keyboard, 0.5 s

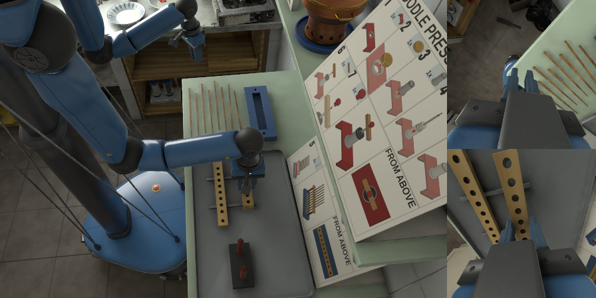R 52 911 482, 0 100 -1, 100 0 8, 30. L -121 870 1018, 7 100 5, 59 0 -81, 16. Base. Camera 978, -2 83 56, 100 2 0

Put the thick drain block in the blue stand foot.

R> d11 r8 w109 x30
